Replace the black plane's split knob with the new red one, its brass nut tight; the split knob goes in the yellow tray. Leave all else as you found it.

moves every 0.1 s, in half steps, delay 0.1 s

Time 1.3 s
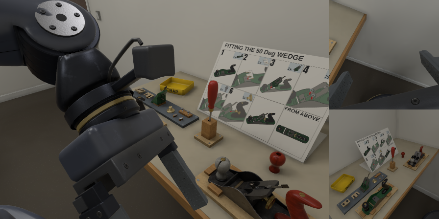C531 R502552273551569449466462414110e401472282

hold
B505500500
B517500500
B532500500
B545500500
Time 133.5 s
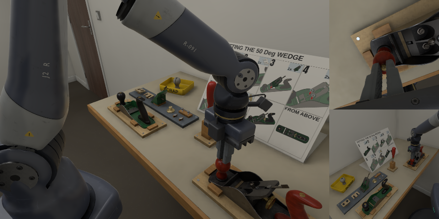C531 R532596343500600500546500411010e472480329

hold
R499500499500500500505
hold
hold
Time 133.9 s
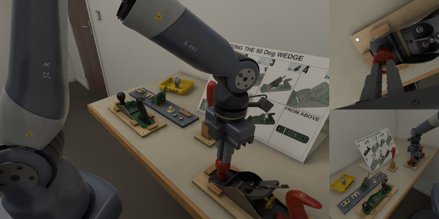C531 R531596342500600500545501411015e472480329

hold
R500500500500474500500
R500500500499430499500
R500500500499402499500
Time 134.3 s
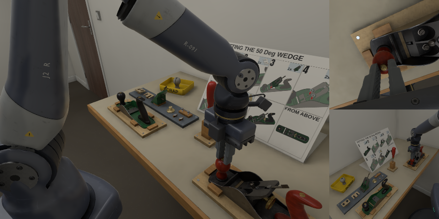C531 R532596342500600500565500424015e472480329

R500500500501394499500
R499500499500390500500
R499500499500390500500
R499500501500392500500
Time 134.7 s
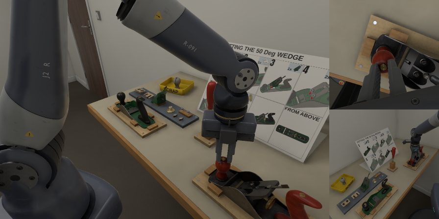C531 R531596342500600500600500496015e472480329

R500500500500392500500
R500500500500390500500
R500500500500390500500
R497500500501390499500
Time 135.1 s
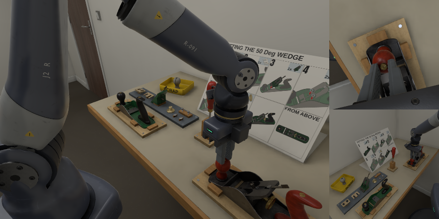C531 R532596342500600499572500569015e472480329

R497500500501388499500
R499500499500390500500
R500500500500390500500
R500500500500388500500
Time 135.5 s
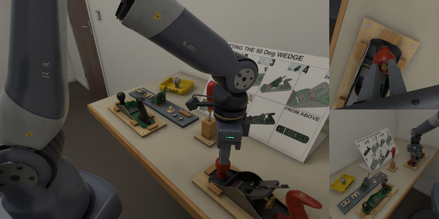C531 R531596342500600500498500600015e472479329

R500500500500390500500
R500500500499392499500
R499500499499392499500
R499500499500390500500
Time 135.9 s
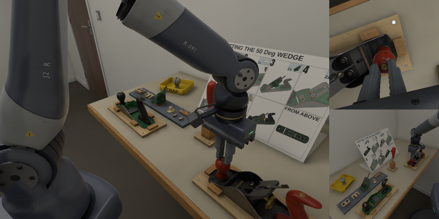C531 R531596342500600500425500566015e471479329

R500500500500392500500
R500500500501390499500
R500500500501388499500
R499500499500390500500
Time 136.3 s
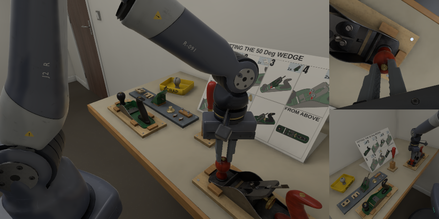C531 R531596342500600501401500490015e472479329

R500500500499392499500
R500500500499390499500
R500500500500392500500
R500500500501390499500
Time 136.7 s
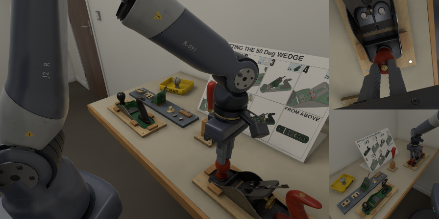C531 R532596342500600500439500421015e472480329

R499500499501388499500
R499500499500416500500
R500500500500460500500
hold
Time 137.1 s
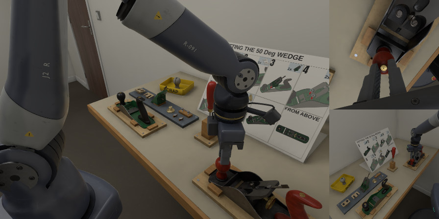C531 R532596342500600500494500400015e472480329

hold
R497500500500500500496
hold
R500500500
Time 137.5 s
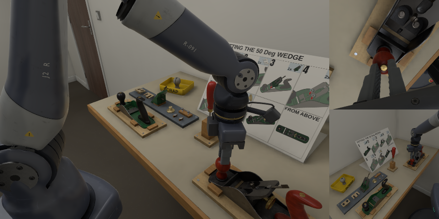C531 R531596342500600500495500400011e472479329

R500500500500502500497
hold
hold
R500500500500506500500
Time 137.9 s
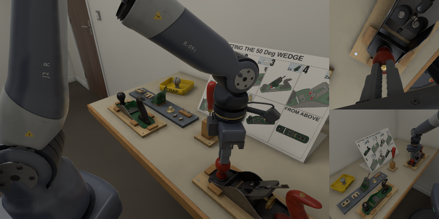C531 R531596342500600500494500400010e472480329

R500500500500542500500
R500500500500582500500
R500500500500602500500
R500500500500604500500
